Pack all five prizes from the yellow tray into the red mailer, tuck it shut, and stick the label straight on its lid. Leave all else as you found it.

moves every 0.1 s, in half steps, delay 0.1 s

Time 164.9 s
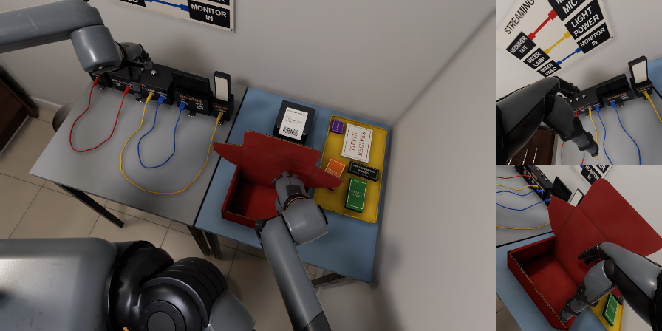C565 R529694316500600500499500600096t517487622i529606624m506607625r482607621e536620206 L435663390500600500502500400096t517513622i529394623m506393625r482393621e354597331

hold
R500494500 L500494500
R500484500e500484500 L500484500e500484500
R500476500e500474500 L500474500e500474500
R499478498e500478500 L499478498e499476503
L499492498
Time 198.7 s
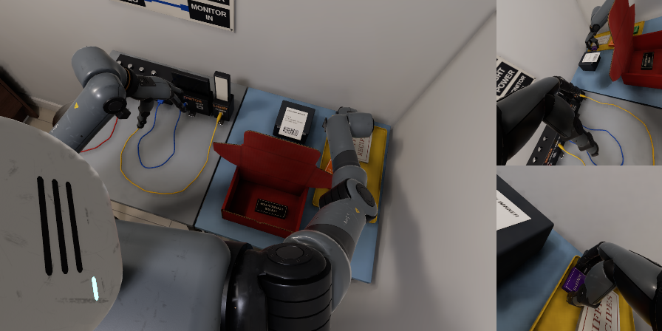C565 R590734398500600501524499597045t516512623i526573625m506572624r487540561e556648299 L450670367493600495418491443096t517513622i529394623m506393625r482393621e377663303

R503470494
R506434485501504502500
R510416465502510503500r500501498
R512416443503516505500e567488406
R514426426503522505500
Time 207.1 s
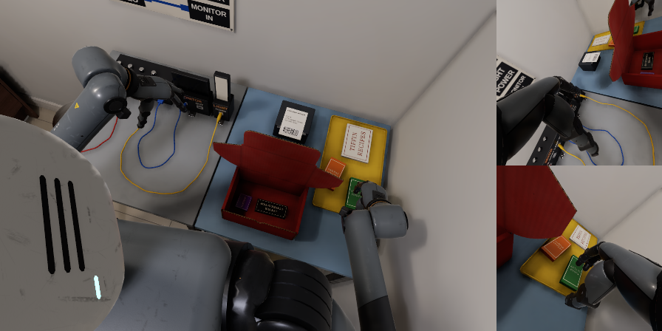C565 R590715323500600500535500594062t517508624i527586625m506586625r487540567e560647213 L450670367493600495418491443096t517513622i529394623m506393625r482393621e377663303

R536550569499494498500
R525546550500494500500
R516536532500494500500
R506522515
R500508504500498500500
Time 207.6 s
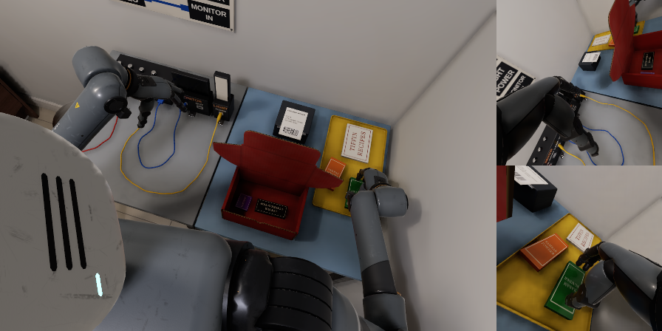C565 R598727337500600500531500595062t517508624i527586625m506586625r487540567e566653231 L450670368493600495418491443096t517513622i529394623m506393625r482393621e377663303

hold
hold
hold
Rt500497500i500504499m500501500
Rt500485499i502517496m500510498r500500509
Rt500471494i503530490m500525494r499515534
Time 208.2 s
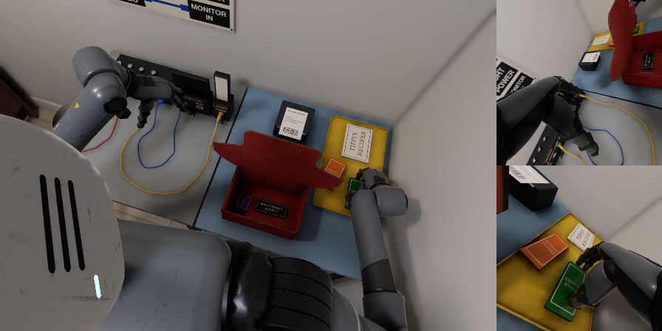C565 R598727337500600500531500595065t517506624i527589625m506587625r487540567e566653232 L450670367493600495418491443096t517513622i529394623m506393625r482393621e377663303

Rt500462485i504536484m500535489r496557546
Rt500470483i503526485m500532486r493585527
Ri502514490m500518490r494569505
Rt499485490m500510493
Ri500502499r499514492
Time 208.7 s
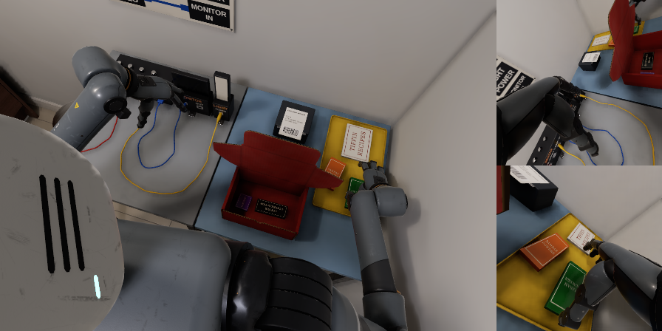C565 R598727337500600500530500595096t518481617i532629607m506627610r480621610e566653232 L450670367493600495418491443096t517513622i529394623m506393625r482393621e377663303

hold
Rt500495494
hold
hold
R501506497t500501500i500499501m500499501r500499501
R501512497t500506505i499493506m500493506r501494506
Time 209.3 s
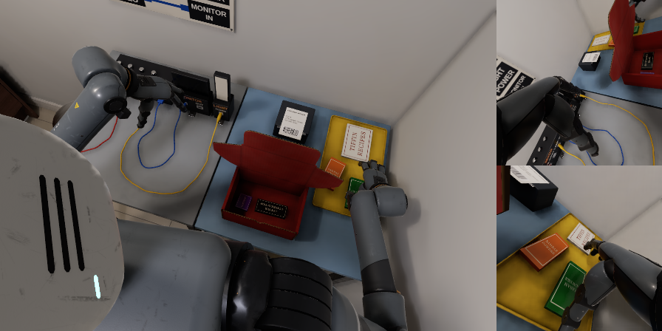C565 R598727337500600500530500595096t517463606i532630606m506631608r480631604e566653232 L450670367493600495418491443096t517513622i529394623m506393625r482393621e377663303

R501516497t500509509i499488510m500488510r501488510
R501518497t500512509i499488510m500488510r501488509
R500518500t500506504i499494504m500494504r501494504
R501518502t500504502i499495503m500495503r500496503
R501518502
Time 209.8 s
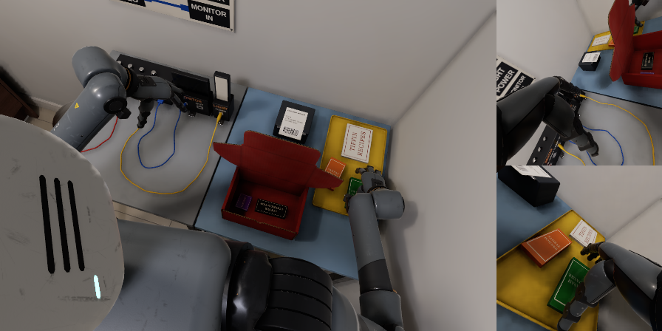C565 R598732337500600500530500595096t517474615i530617617m506618618r481618614e565655233 L450670367493600495418491443096t517513622i529394623m506393625r482393621e377663303

R499516503t500501500m500498501
R501512502r500499501
R501508502t500501500
R500504500t500502501i500498501m500499500
Rt500502500i500501500m500501500
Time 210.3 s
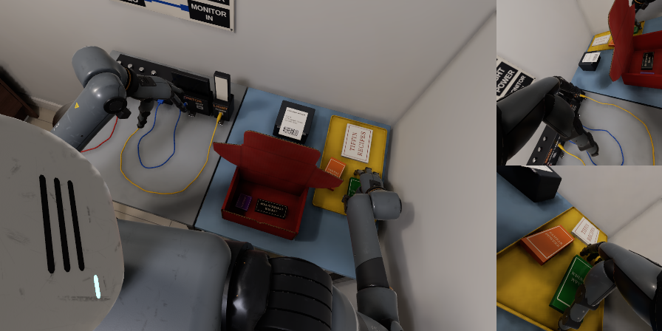C565 R599735337500600500530500595096t517477617i530615618m506616619r481616616e564656235 L450670367493600495418491443096t517513622i529394623m506393625r482393621e377663303

Ri500501500m500501500
hold
Rt500502502i499495503m500497502r500496502
Rt500504503i499492504m500495503r501494503
Ri499492504m500494503r501494503
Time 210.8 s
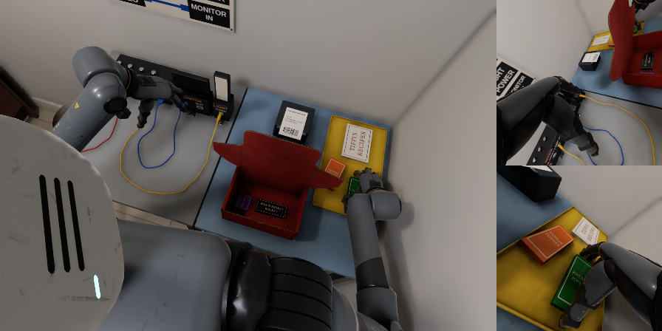C565 R599735337500600500530500595096t517479618i530613620m506615620r481614617e564656235 L450670367493600495418491443096t517513622i529394623m506393625r482393621e377663303

Rt500501500i499493503m500494503r501495503
Rt499494497i500499500m500494503r500496502
Rm500494502r500496501
Rm500493501r500495501
Ri500502499r500495500
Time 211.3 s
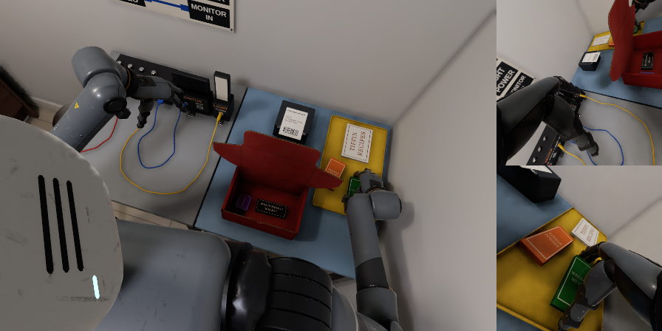C565 R599735337500600501530499595096t517476616i529608622m506609624r482605621e564656235 L450670367493600495418491443096t517513622i529394623m506393625r482393621e377663303

Rm500495501r501494500
Rm500497501r500495500
Ri500501500r501494500
Rm500497501r501494500
Ri500501500r500495500
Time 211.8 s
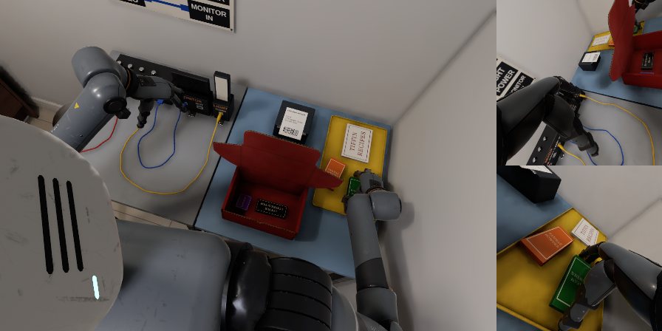C565 R599735337501600501530499595096t517476616i529610621m506607624r483597621e564656235 L450670367493600495418491443096t517513622i529394623m506393625r482393621e377663303

Rt500503501i500497501m500501500r499507500
Rt500509504i500494502m500498501
Rt500514505i499491503m500496501
Rt500514505i499492503m500494502
Rt500513503i499490503m500492501r500498500
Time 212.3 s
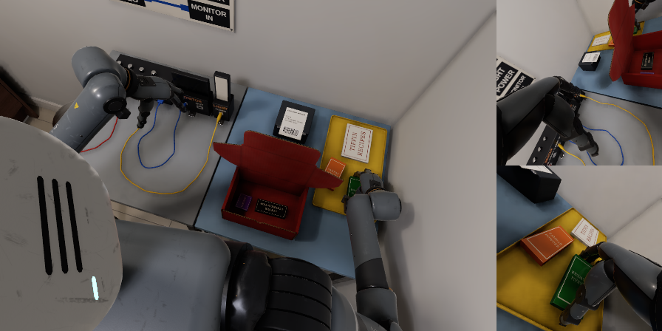C565 R599735337501600501530499595096t517483620i529607623m506608624r482603621e564656235 L450670367493600495418491443096t517513622i529394623m506393625r482393621e377663303

Rt500510502i499487504m500491501r500497500
hold
Ri499486504
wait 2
R496474493500500500500
R493444483503498501500
R483422466509496500500
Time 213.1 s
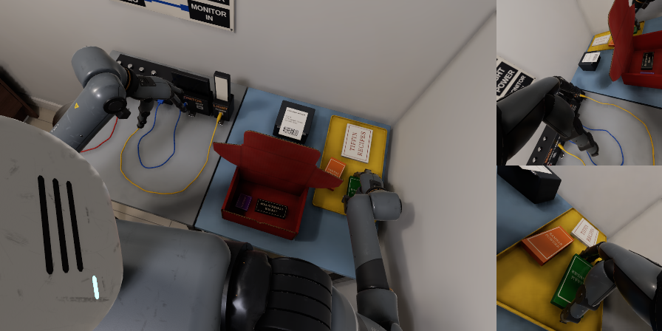C565 R598733336500600501530499595096t517485620i529608623m506607624r483600621e564656233 L450671368493600495418491443096t517513622i529394623m506393625r482393621e377663303

R471422443512496498500
R456432424513498495500
R446448415510500494500
R436460414508502493500
R428468419507506492500t500508502
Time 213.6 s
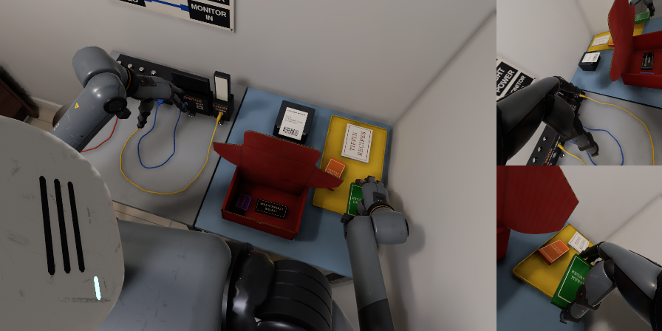C565 R590715321504599511528489595096t517485620i529608623m506607624r483600621e558647210 L450670367493600495418491444096t517513622i529394623m506393625r482393621e377663303

R416474430501510490500
R401480445497512490500
R390486472492512490500
R386490497487508493500
R390496520479496496500
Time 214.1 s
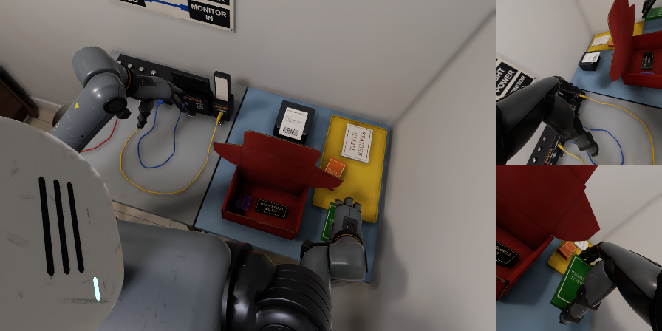C565 R563708304514599509536486592096t517484620i529607623m506606624r483600621e520649194 L450670367493600495418491444096t517513622i529394623m506393625r482393621e377663303

R401500532473482497500
R423506534470464500500
R443508529471450505500
R452506524474444510500
R455504523476442515500
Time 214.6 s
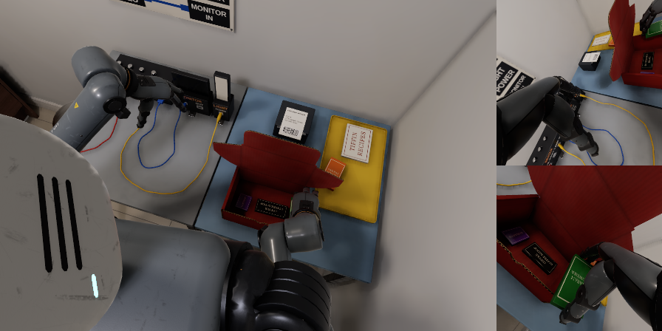C565 R541708311516598489508510599096t517484620i529607623m506606624r483600621e535656205 L450670367493600495418491443096t517513622i529394623m506393625r482393621e377663303

R459502521483442519500
R462498519488440520500
R468494516495438519500t500508501i499486504
R476492514502438520500
R486490512506440519500
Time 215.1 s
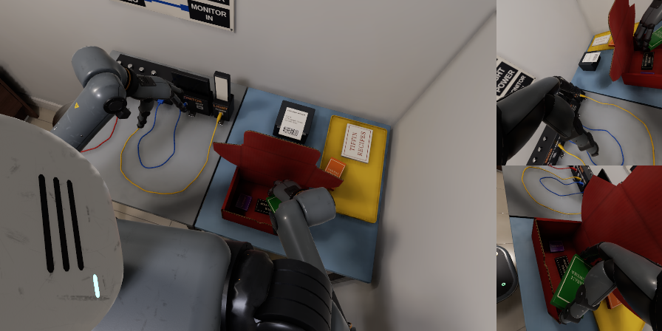C565 R531708316508598485452518586096t517484620i529607623m506606624r483600621e557653217 L450670367493600495418491443096t517513622i529394623m506393625r482393621e377663303

R493490516510440517500e549478535
R490504524514446513500
R484524529515456510500
R487554526510474506500
R495576519508490502500
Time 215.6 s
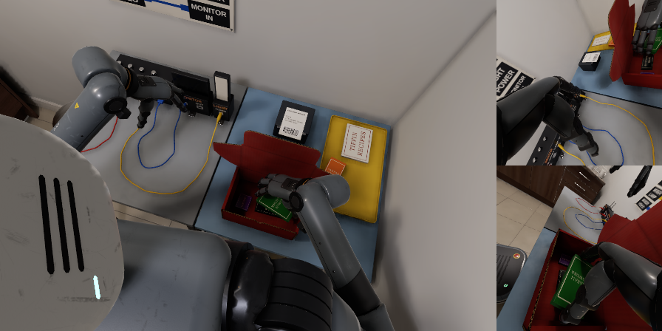C565 R527711321501600497416503555096t517484619i529607623m506606624r483600621e565652227 L450670367493600495418491443096t517513622i529394623m506393625r482393621e377663303

R497576511505498502500
R497564504
R498548501
R500536500
R500526500
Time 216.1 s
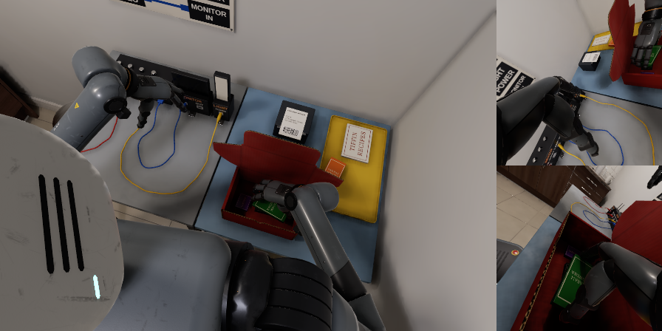C565 R527727323500600499415500553096t517484619i529607623m506606624r483600621e562656229 L450670367493600495418491443096t517513622i529394623m506393625r482393621e377663303

R500518500
R500508500
hold
hold
hold
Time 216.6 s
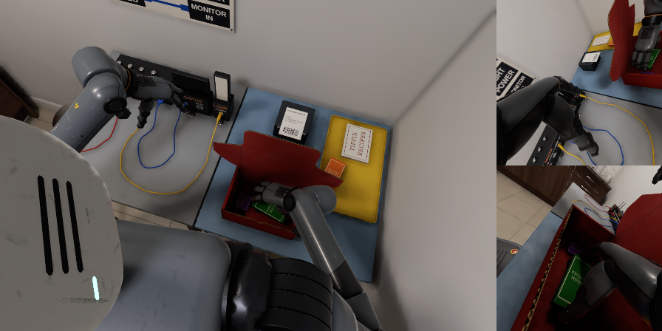C565 R526731324500600500415500553096t517484619i529607623m506606624r483600621e561657230 L450670367493600495418491443096t517513622i529394623m506393625r482393621e377663303

Rt500503501i499493502m500496501
Rt500501500i500499500m500500501
Rt500499499i500501499m500501500r500501500
Rt500498499i500502499m500501500r500502500
Rt500498499i500502499m500502499r500503500
Rt500497499i500503498m500503498r500504500
hold
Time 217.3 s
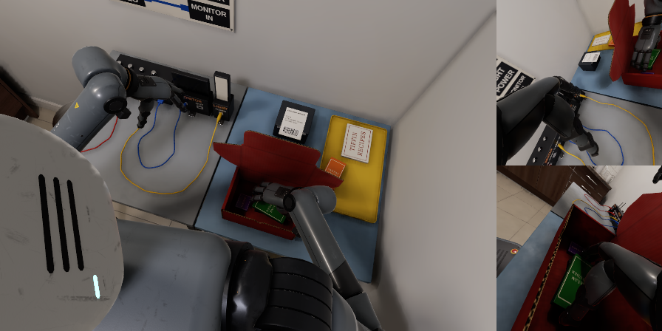C565 R527732324500600500415500553096t516481618i529609622m506608624r482602621e561657230 L450670367493600495418491443096t517513622i529394623m506393625r482393621e377663303

Ri500504498m500506497r499506499
Rt501500500m500505497r499510496
Rr499509496
R500488500
R500470500
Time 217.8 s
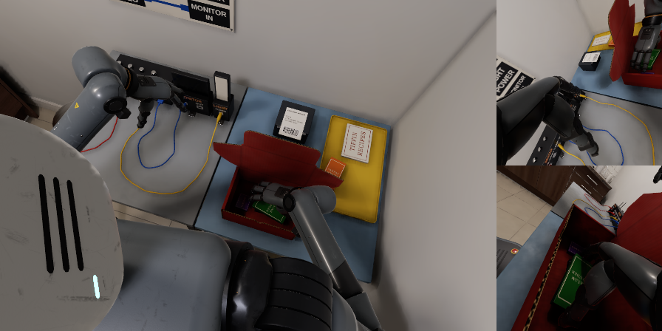C565 R527731324500600500415500553096t517479617i530614619m506615620r481613618e561657230 L450670367493600495418491443096t517513622i529394623m506393625r482393621e377663303

R500450500e508490489
R499434498e509486488
R499422498e515482490
R500418500
R500436500
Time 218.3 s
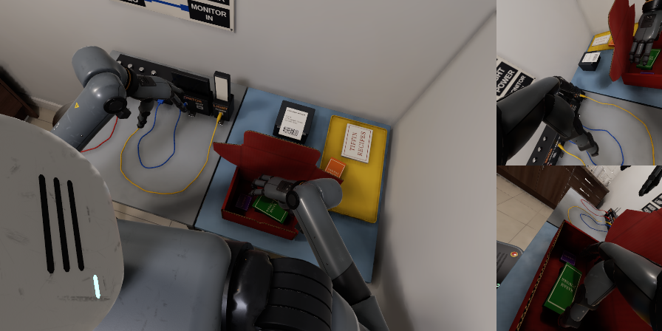C565 R527717323500600500415500553096t517479617i530614619m506615620r481615617e564653227 L450670367493600495418491443096t517513622i529394623m506393625r482393621e377663303

R500470500
hold
hold
hold
hold
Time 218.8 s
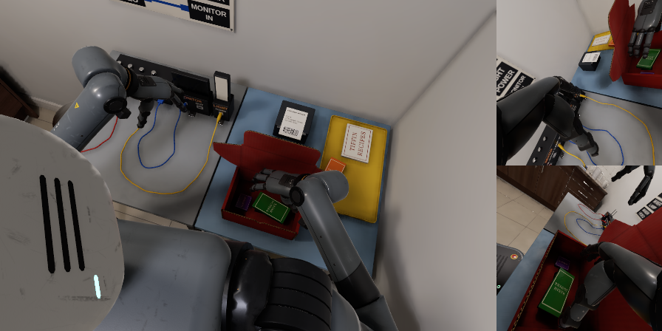C565 R527709324500600500415500553096t517479617i530614619m506615620r481615617e566651227 L450670367493600495418491443096t517513622i529394623m506393625r482393621e377663303

Rt500502501i500498501m500499501r501492502
Rt500504503i499495503m500496503r504460500
Rt500507504i499493504m500494504r506432476
Rt500507503m500493503r504441455
Rt500504502m500495502r502468453
Rm500498501
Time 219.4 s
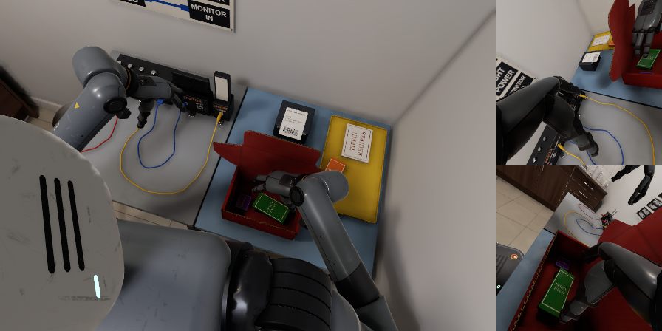C565 R527709324500600500415500553096t517486621i529607623m506608624r487544585e566651227 L450670367493600495418491443096t517513622i529394623m506393625r482393621e377663303

hold
Rr500500496
R511496491500510500500t500506502i499495502m500494500r500500498
R531488478502530499500t500511502i499489501m500488500
R549484468504546500500t499512501i499489501m500488500
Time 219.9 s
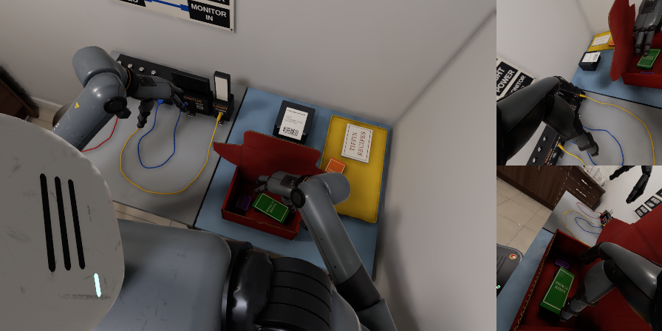C565 R529708322500600500419500558096t517489623i529604624m506604624r487540567e565651226 L450671368493600495418491443096t517513622i529394623m506393625r482393621e377663303

R557486466504556500500t499511500i499489500m500488500
R562488468502560499500t500502500i500501500m500499500e436496426
R569490471498562501500t500508501i500497500m500495500r500500498
R580492471494562501500t500504500i500496500r500501500
R593496466490560503500t500506500i500498500m500497500
